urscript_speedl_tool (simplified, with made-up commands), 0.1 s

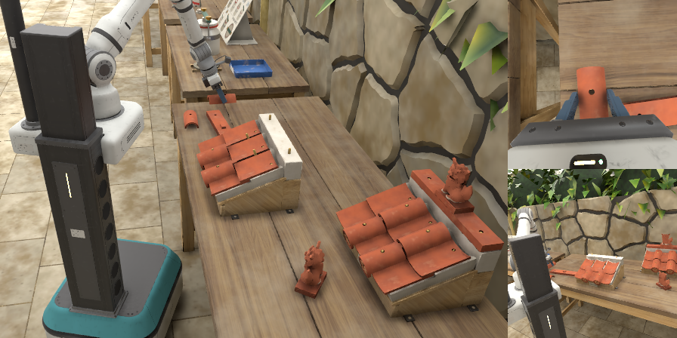R -99 826 1903, 39 91 10, 26 0 -97, 54. Base. Camera 880, 2 53 85, 100 -4 0

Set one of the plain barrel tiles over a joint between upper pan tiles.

speedl(in_tool([0.068, 0.176, -0.189, 0.10, 0.06, 0.02]), a=5)
rq_move(153)
set_base([0.000, 0.000, 0.00])
